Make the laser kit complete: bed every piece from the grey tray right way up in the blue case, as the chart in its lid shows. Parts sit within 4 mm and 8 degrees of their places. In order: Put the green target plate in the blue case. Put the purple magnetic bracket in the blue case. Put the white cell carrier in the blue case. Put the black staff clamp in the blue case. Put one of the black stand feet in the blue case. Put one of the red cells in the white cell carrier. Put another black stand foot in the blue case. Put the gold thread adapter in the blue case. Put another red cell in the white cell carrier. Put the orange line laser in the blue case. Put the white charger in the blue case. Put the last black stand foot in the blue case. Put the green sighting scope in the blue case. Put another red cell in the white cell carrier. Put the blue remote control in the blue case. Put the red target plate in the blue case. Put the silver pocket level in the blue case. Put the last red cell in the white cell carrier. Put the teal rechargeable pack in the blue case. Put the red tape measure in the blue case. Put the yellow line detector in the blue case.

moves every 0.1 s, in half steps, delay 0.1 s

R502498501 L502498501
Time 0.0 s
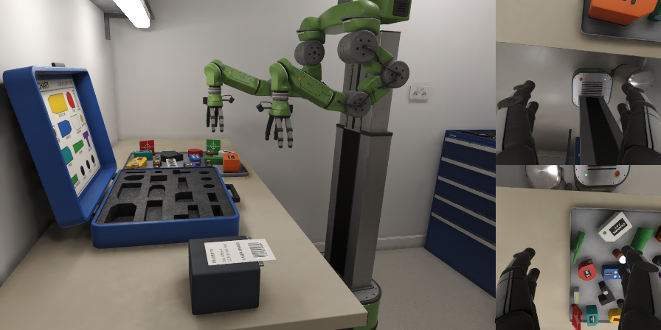C515 R465557640500600500527500404126t518426647i518574647m482574647r482426647e537511661 L532556566500600500472500596126t518574647i518426647m482426647r482574647e604521576

R502494501 L502494501
R502480501e500482500 L502482501e500482500
R502464501e500466500 L502464501e500466500
R503452499e498456499 L502450501e496458499
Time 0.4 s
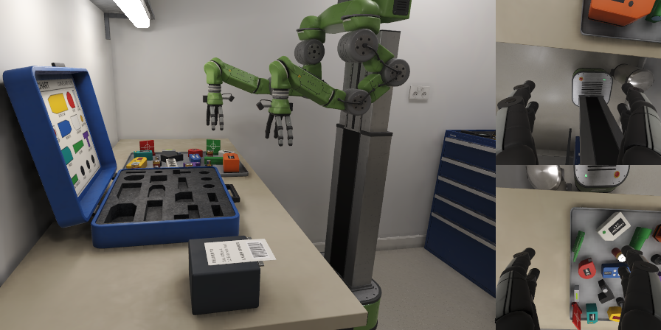C515 R465552641500600500527500404126t518426647i518574647m482574647r482426647e537507661 L532552566500600500472500596126t518574647i518426647m482426647r482574647e604517576

R504450499e498454499 L504450501e496460499
R502454501e500456500 L503456499e498460499
R502460501e500460500 L503460499e498458499
R502468501e500466500 L502468501e502462501
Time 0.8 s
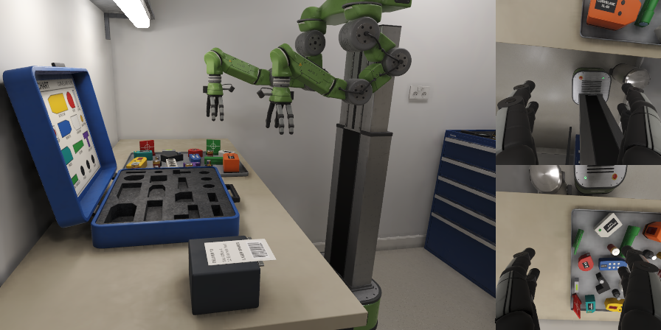C515 R465542640500600500527500404126t518426647i518574647m482574647r482426647e537497661 L532542566500600500472500596126t518574647i518426647m482426647r482574647e603507576

R502484501e500480500 Le502480501
hold
hold
hold
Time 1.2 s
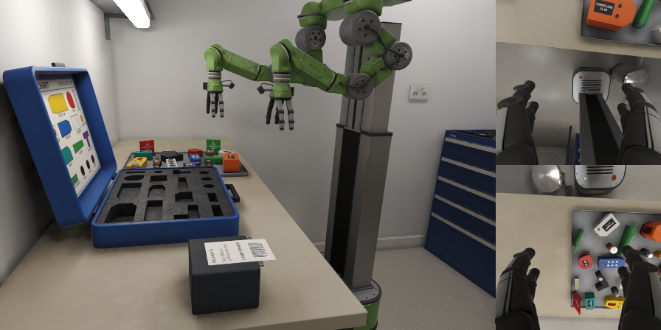C515 R465540640500600500527500404126t518426647i518574647m482574647r482426647e537495661 L532540566500600500472500596126t518574647i518426647m482426647r482574647e604505576

hold
B501501502
B506507510
B513515522
B520523535
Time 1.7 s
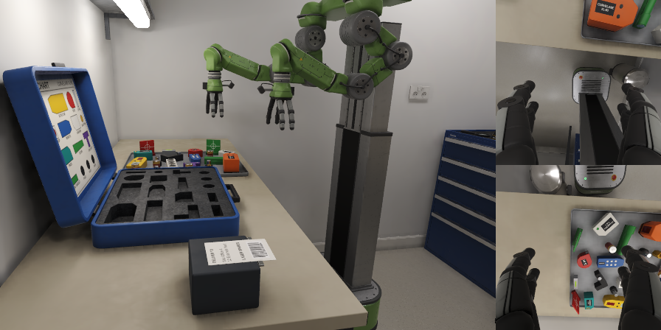C515 R464540636500600499529500404126t518426647i518574647m482574647r482426647e534495654 L533540563500600499470501595126t518574647i518426647m482426647r482574647e604505572

B526530546
B532538555
B536544563
L501500496 B539547569
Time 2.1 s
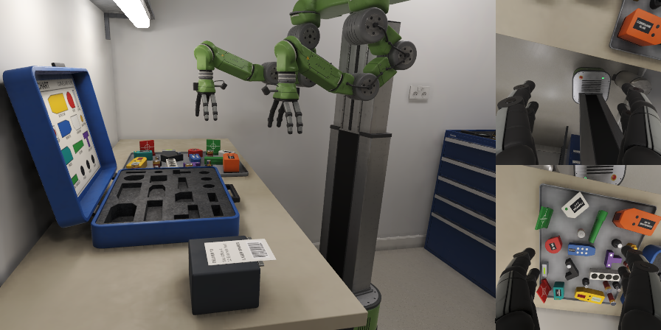C515 R457540597500600500543500410126t518426647i518574647m482574647r482426647e523495623 L536540534500600500456500590126t518574647i518426647m482426647r482574647e605505553

B540550573
B541551575
B541551575
B539549572
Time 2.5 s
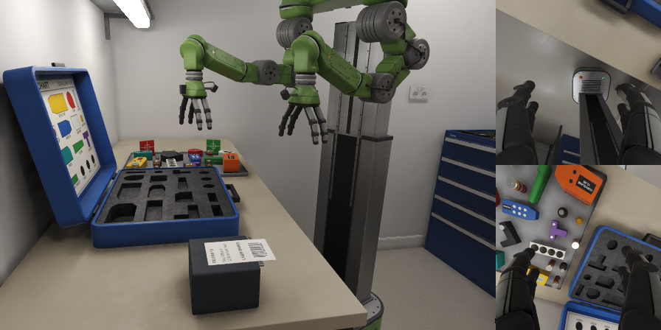C515 R457541537500600500562500422126t518426647i518574647m482574647r482426647e517495578 L548540494500600500437500578126t518574647i518426647m482426647r482574647e612505528

B537546567
B534541560
B530536553
B524528543
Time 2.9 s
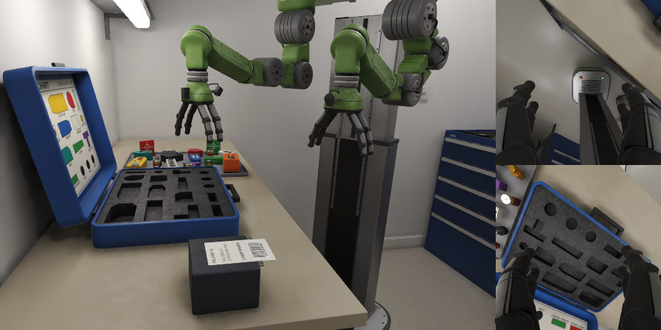C515 R470540485500600501577500436126t518426647i518574647m482574647r482426647e520495540 L568541461500600500423500564126t518574647i518426647m482426647r482574647e623505509

B517520531
B511512519
hold
hold
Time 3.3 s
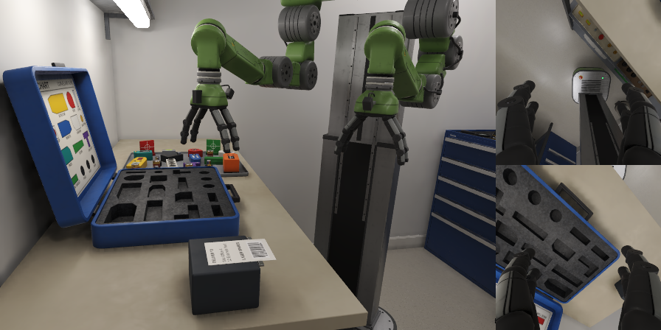C515 R479540465500600501582501443126t518426647i518574647m482574647r482426647e522495527 L578540449500600500418500557126t518574647i518426647m482426647r482574647e627505503

hold
hold
hold
hold
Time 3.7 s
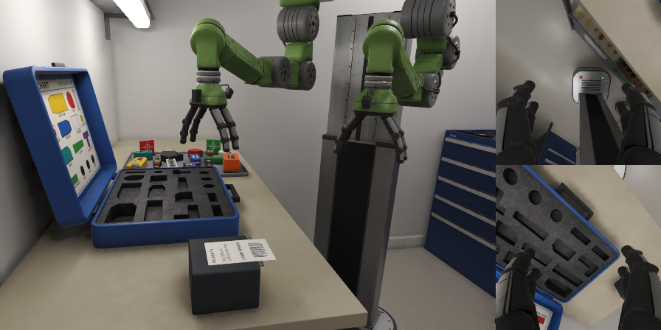C515 R477540467500600500582500442126t518426647i518574647m482574647r482426647e522495527 L577540451500600500418500558126t518574647i518426647m482426647r482574647e626505503

hold
hold
hold
hold
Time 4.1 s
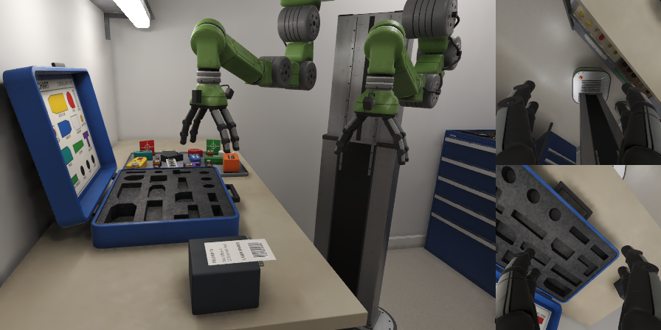C515 R478540466500600500582500442126t518426647i518574647m482574647r482426647e522495527 L577540450500600500418500557126t518574647i518426647m482426647r482574647e626505503

R490496511500492500500 L504500499500498500500
R477492522500482500500e490502505 L509504493500496500500
R458484540500466500500e485500512 L514508484500494500500
R440478559500450500500e479498518 L518510479500492500500e497504497
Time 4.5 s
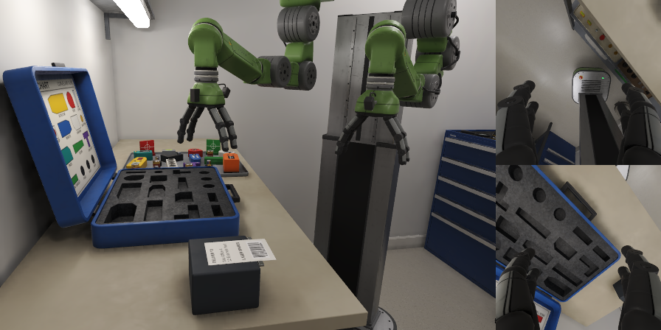C515 R474539469500600500587500451126t518426647i518574647m482574647r482426647e520495529 L578541449500600500417500556126t518574647i518426647m482426647r482574647e626506503

R427474578500438500500 L523510477500490500500e495512496
R423472591500432500500 L528514474498488499500
R430472588499436502500 L530514470498486499500
R445476576501446503500 L530514470500486500500
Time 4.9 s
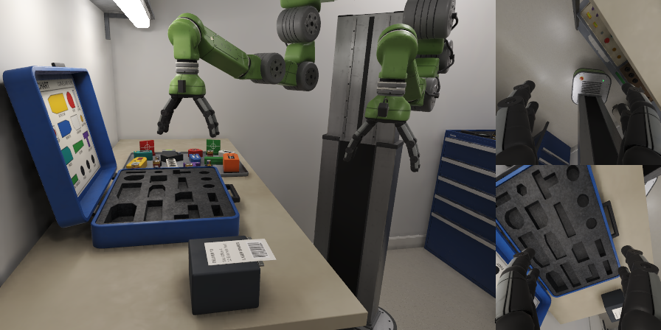C515 R458534487500600499600500496126t518426647i518574647m482574647r482426647e515490535 L583544443500600500413500549126t518574647i518426647m482426647r482574647e625508502

R463482555502460501500 L530516470500488500500
R480488533502474501500 L524512475498490499500
R492494516502488501500 L514506486498494499500
hold
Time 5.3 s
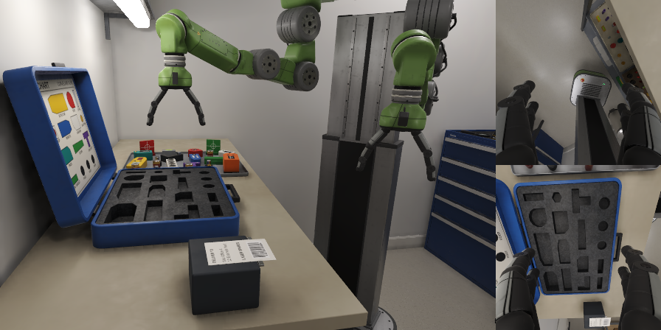C515 R450531497500600500597500522126t518426647i518574647m482574647r482426647e513489538 L588547437500600500409500541126t518574647i518426647m482426647r482574647e624510500

hold
hold
hold
hold
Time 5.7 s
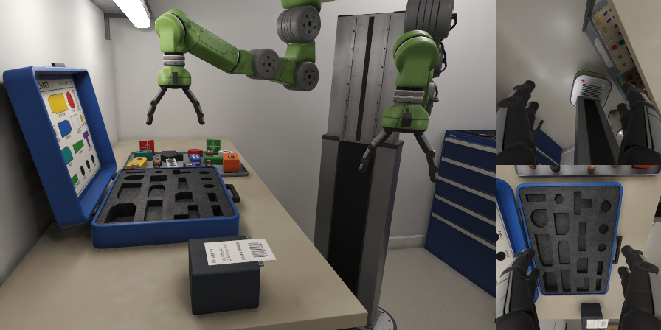C515 R450530497500600500597500523126t518426647i518574647m482574647r482426647e513489538 L589547437500600500409500541126t518574647i518426647m482426647r482574647e624510500

R502498501 L503498503
Re497522497
R504498501 L504500501
hold
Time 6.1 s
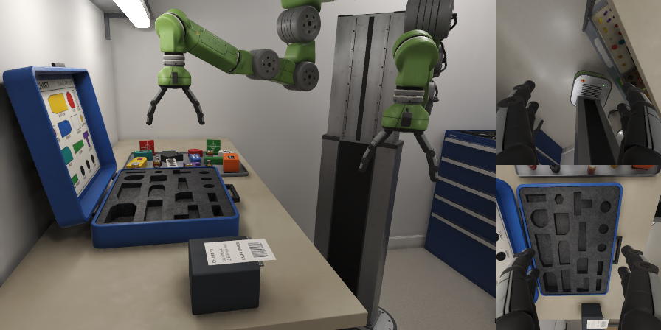C515 R450530497500600500597500523126t518426647i518574647m482574647r482426647e512490537 L589547437500600500409500541126t518574647i518426647m482426647r482574647e624510500

hold
R495498513500506500500
R487500529500514500500
R477500553500526500500
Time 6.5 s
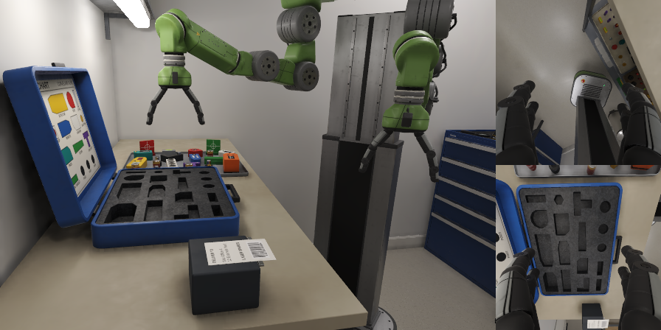C515 R449530499500600500598500519126t518426647i518574647m482574647r482426647e512490538 L589547437500600500409500541126t518574647i518426647m482426647r482574647e624510500

R467502575500536500500 L501498503
R460502598499544502500
R459502613500550500500
R463502621502552501500
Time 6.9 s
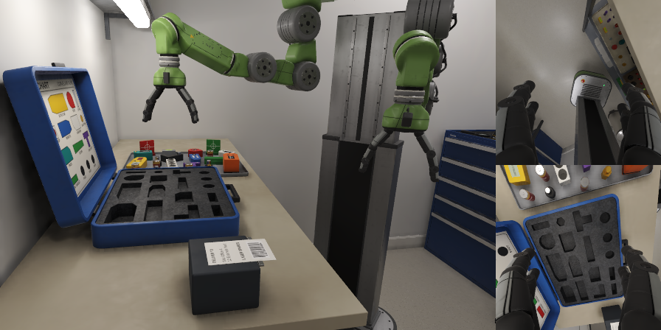C515 R442531517500600499600500490126t518426647i518574647m482574647r482426647e509492546 L589547437500600500409500541126t518574647i518426647m482426647r482574647e624510501

R470502623502550501500
R480502627502550501500
R486502627502550501500
R495502626502548501500
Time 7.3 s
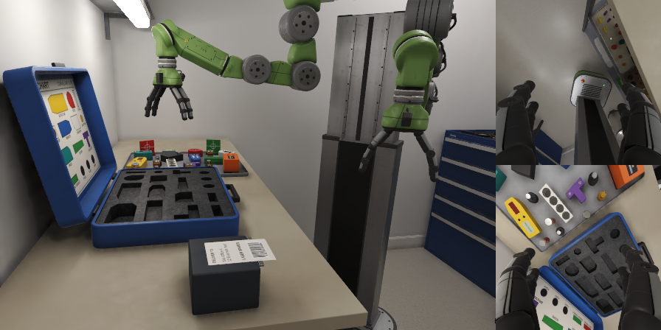C515 R435532544500600500588500453126t518426647i518574647m482574647r482426647e508494555 L589547437500600500409500541126t518574647i518426647m482426647r482574647e624510500

R503500627502548501500
R512502627502548501500
R519502626502550501500
R528502623502550501500
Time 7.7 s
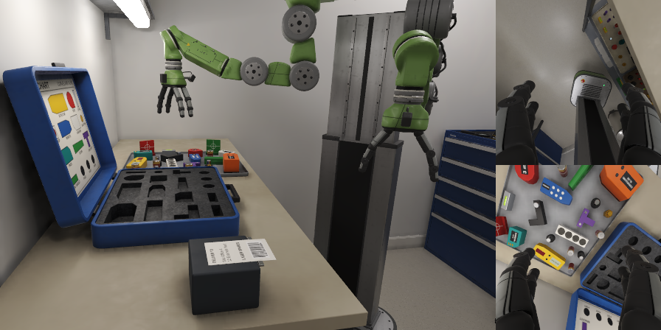C515 R436533572500600500565500424126t518426647i518574647m482574647r482426647e509495564 L589547437500600500409500541126t518574647i518426647m482426647r482574647e624510500

R536500619503550499500
R537500605501546498500
R533500586500540500500
R525500560502528501500
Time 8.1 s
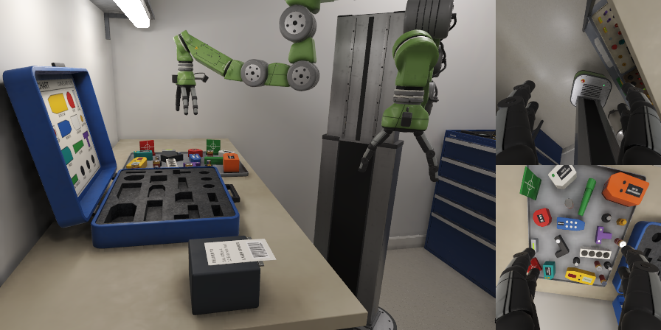C515 R443533597500600499533499406126t518426647i518574647m482574647r482426647e511496572 L589547437500600500409500541126t518574647i518426647m482426647r482574647e624510500

R519500537503518499500
R509498516
R503498503
hold
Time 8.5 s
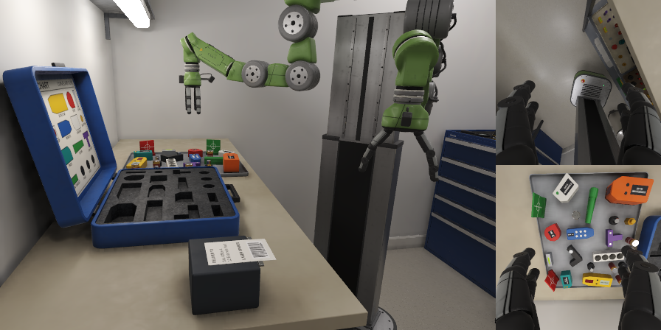C515 R446533604500600500522500402126t518426647i518574647m482574647r482426647e511496573 L589547437500600500409500541126t518574647i518426647m482426647r482574647e624510500

hold
hold
R509506512500502500500t500505500i500495500m500495500r500505500
R516516525500506500500t500511500i500489500m500489500r500511500
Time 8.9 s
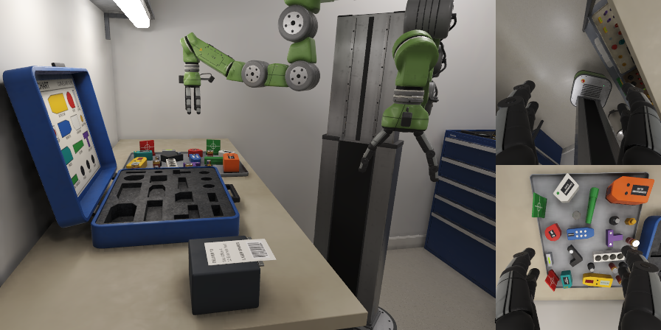C515 R446534604500600500522500402126t518426647i518574647m482574647r482426647e511497573 L589547437500600500409500541126t518574647i518426647m482426647r482574647e624510500

R526532546499510502500t500512500i500489500m500489500r500511500
R535546563499514502500t500510500i500489500m500489500r500511500e515524518
R542558583500520500500t500507500i500489500m500489500r500511500e517524523 Le500498500
R547566593502522501500t500505500i500489500m500489500r500511500
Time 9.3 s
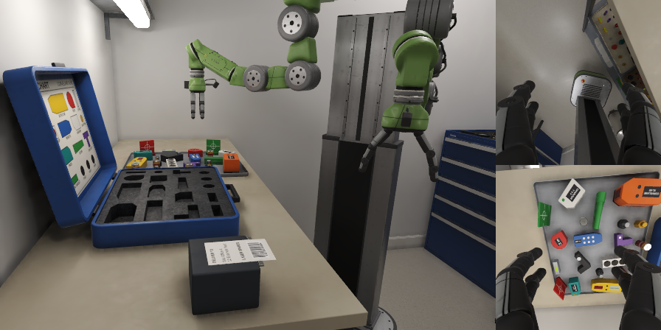C515 R452542616500600499513499401104t518440647i518560647m482560647r482440647e514502578 L589547437500600500409500541126t518574647i518426647m482426647r482574647e624510500

R547572593502520501500t500505500i500489500m500489500r500511500
R544570586502520501500t500506500i500489500m500489500r500511500
R535562568502516501500t500507500i500489500m500489500r500511500
R527552550502512501500t500508500i500489500m500489500r500511500
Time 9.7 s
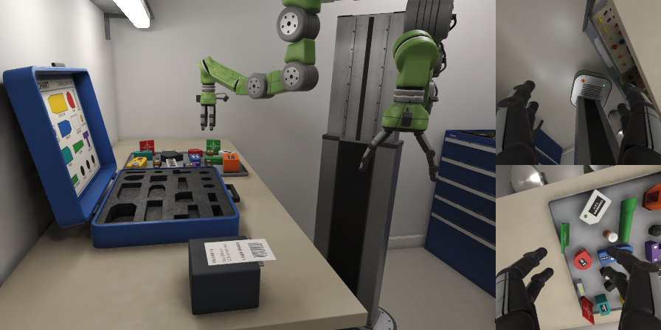C515 R461558635500600499497499400084t518447647i518547647m482547647r482453647e516510584 L589547437500600500409500541126t518574647i518426647m482426647r482574647e624510500

R516536527t500509500i500489500m500489500r500511500
R507522509t500509500i500488500m500488500r500512500
R504510501t500509500i500488500m500488500r500512500
Rt500509500i500487500m500487500r500513500
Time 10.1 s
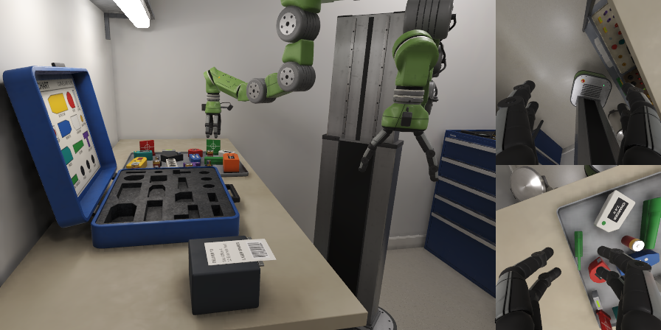C515 R464565641500600499494499400060t518458647i518534647m482534647r482466647e516512586 L589547437500600500409500541126t518574647i518426647m482426647r482574647e624510500

Rt500512500i500487500m500487500r500513500
Rt500512500i500494500m500494500r500506500
Rt500513499i500494499m500494499r500506499
Rt500510499i500498499m500498499r500502499
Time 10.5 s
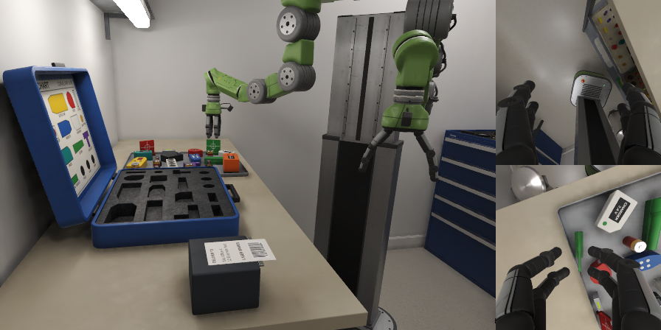C515 R464565641500600500494500400034t518471647i518521647m482521647r482479647e517512586 L589547437500600500409500541126t518574647i518426647m482426647r482574647e624510500

Rt500508497i500485495m500485495r500515495
Rt500501500i500498500m500498500r500502500
Rt500501500i500498500m500498500r500502500
R501498496t500513496i500486494m500486494r500514494
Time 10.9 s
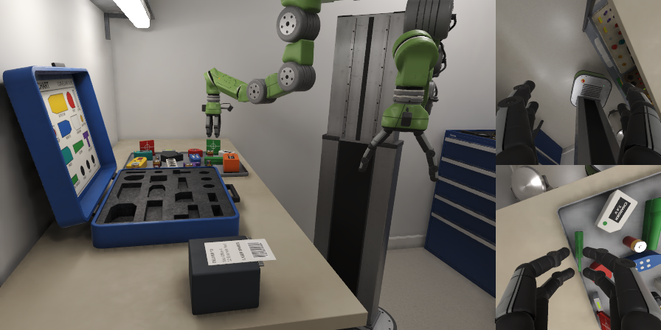C515 R464565641500600500494500400018t518479645i518514645m482514645r482486645e517512586 L589547437500600500409500541126t518574647i518426647m482426647r482574647e624510500

Rt500500501i500503501m500503501r500497501
Rt500501500i500499500m500499500r500501500
Rt500495503i500511504m500511504r500489504
Rm500506502r500494502
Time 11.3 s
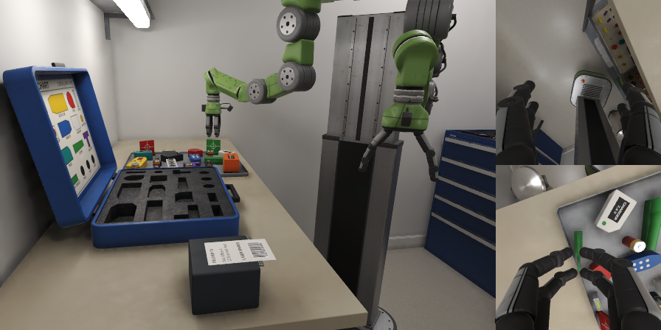C515 R464565640500600500494500400014t518483646i518512645m482512645r482488645e517512586 L589547437500600500409500541126t518574647i518426647m482426647r482574647e624510500

R503502499
R503506497
R503516497500498500500
R503528497
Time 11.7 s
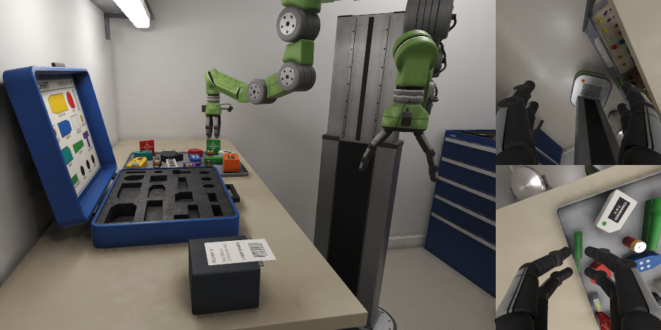C515 R464567640500600500494500400020t518482647i518518646m482517647r482483647e517513585 L589547437500600500409500541126t518574647i518426647m482426647r482574647e624510500

R501536498
R501540498
R503534499
R503524499
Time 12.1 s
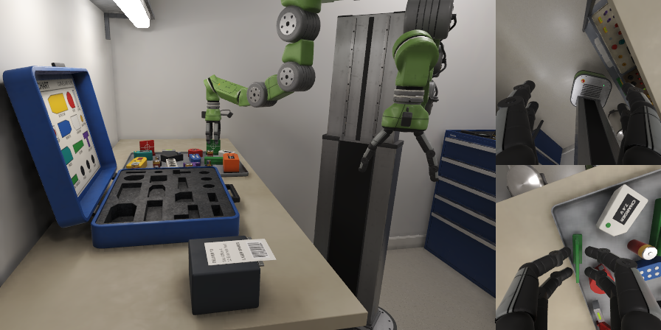C515 R464575640501600499495500400020t518482647i518518646m482518647r482482647e517516585 L589547437500600500409500541126t518574647i518426647m482426647r482574647e624510500

R503514499
R502506501
hold
hold
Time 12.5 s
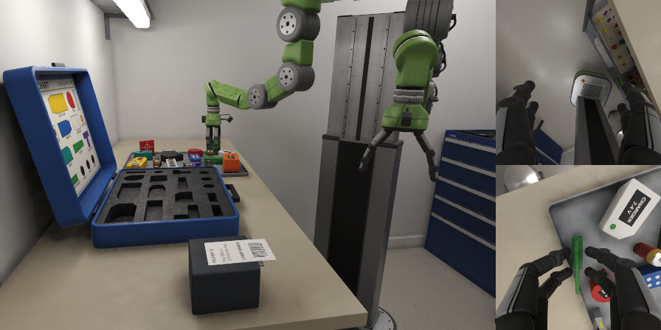C515 R464578640500600500495500400020t518482647i518518646m482518647r482482647e517517585 L589547437500600500409500541126t518574647i518426647m482426647r482574647e624510500

hold
Rt500505500i500495500m500495500r500505500
hold
Rt500505500i500495500m500495500r500505500
Rt500505500i500495500m500495500r500505500
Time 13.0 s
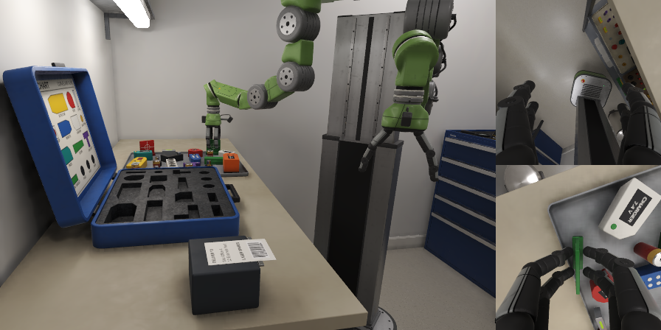C515 R464578640500600500495500400011t518487647i518514647m482513647r482487647e517517585 L589547437500600500409500541126t518574647i518426647m482426647r482574647e624510500

Rt500505500i500495500m500495500r500505500
Rt500505500i500495500m500495500r500505500
Rt500505500i500495500m500495500r500505500
Rt500501499i500499499m500498499r500502499
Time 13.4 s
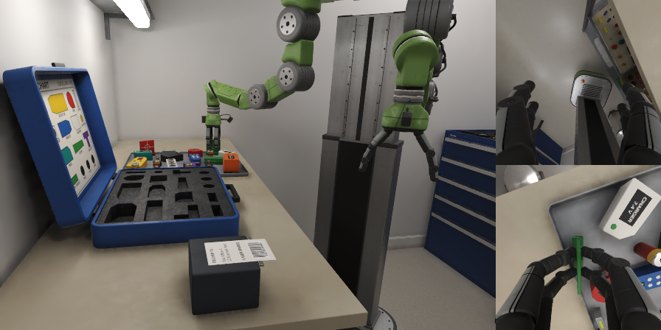C515 R464578640500600500495500400003t518491647i518510647m482509647r482491647e517517585 L589547437500600500409500541126t518574647i518426647m482426647r482574647e624510500

Rt500505497i500492496m500492496r500508496
Rt500509495i500486493m500486493r500514493
Rt500512495i500483492m500483492r500517492
Rt500511495
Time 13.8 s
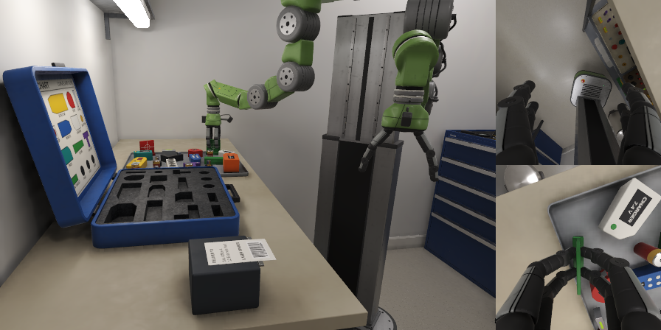C515 R464578640500600500495500400000t518493646i518508646m482508646r482492646e517517585 L589547437500600500409500541126t518574647i518426647m482426647r482574647e624510500

hold
R503498499
R503492499
R503482499
R501466498
R499446496500498500500
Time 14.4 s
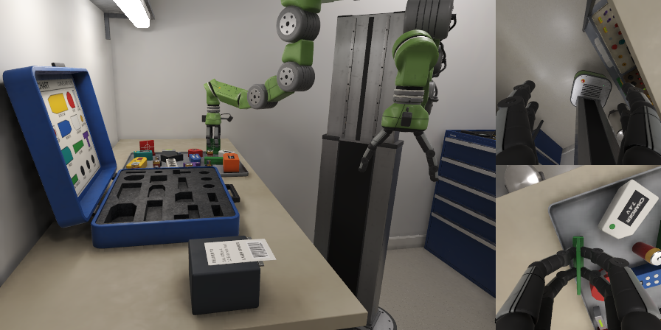C515 R464576640500600500494500400000t518493646i518508646m482508646r482492646e517516585 L589547437500600500409500541126t518574647i518426647m482426647r482574647e624510500

R495436483500494500500e498472493
R488434464500488500500e498470487 Le500500500
R477442439500480500500
R465458413500472500500
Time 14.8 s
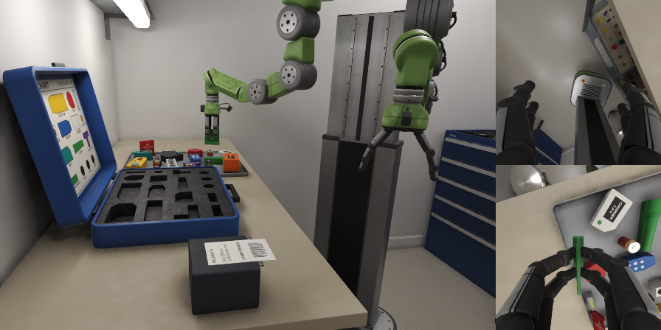C515 R461562634500600501501501400000t518493646i518508646m482508646r482492646e517511581 L589547437500600500409500541126t518574647i518426647m482426647r482574647e624510500

R460474392498466499500
R462486380498464499500
R466494375498462499500
R471498373498462499500
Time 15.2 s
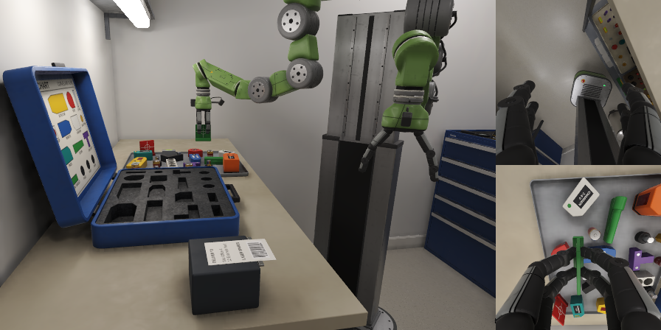C515 R453557610500600501526501404000t518493646i518508646m482508646r482492646e518511571 L589547437500600500409500541126t518574647i518426647m482426647r482574647e624510500

R477498370498462499500
R483498371498462499500
R490498369497462501500
R494500368497464501500
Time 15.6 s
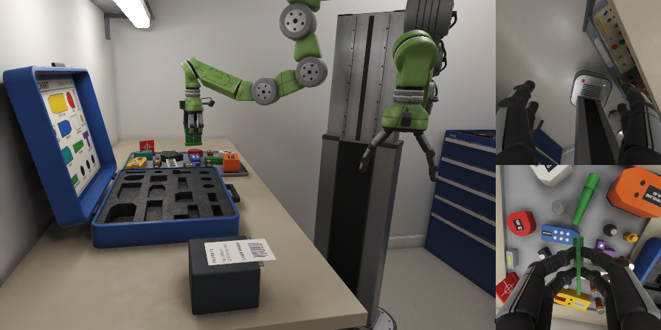C515 R448557582500600501553501415000t518493646i518508646m482508646r482492646e521512562 L589547437500600500409500541126t518574647i518426647m482426647r482574647e624510500

R501500368498464499500
R505498368498462499500
R511498368497462501500
R517500370497464501500
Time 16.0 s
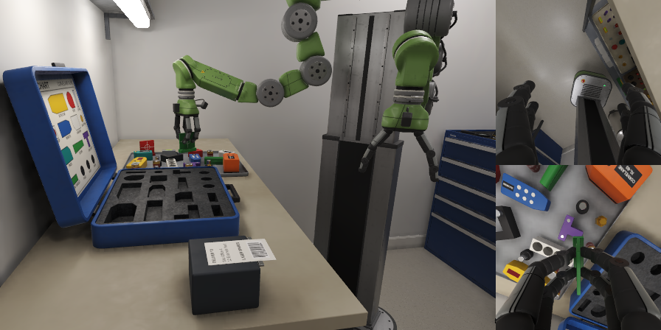C515 R448557553500600501575501433000t518493646i518508646m482508646r482492646e523512556 L589547437500600500409500541126t518574647i518426647m482426647r482574647e624510500

R523500372498464499500
R526498373498462499500
R533498374498462499500
R539500374498462499500
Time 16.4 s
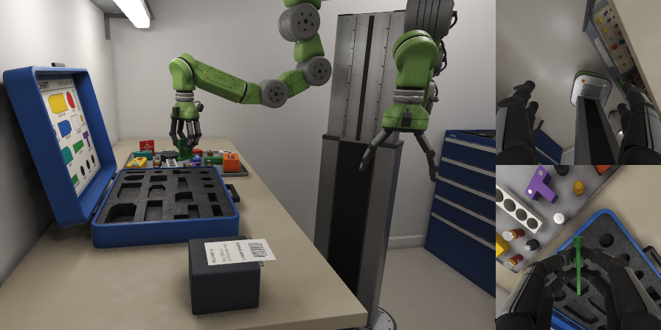C515 R452557525500600502590501457000t518493646i518508646m482508646r482492646e523512549 L589547437500600500409500541126t518574647i518426647m482426647r482574647e624510500

R545500376496462501500
R550498378496462499500
R556498380498462499500
R561500384498462499500
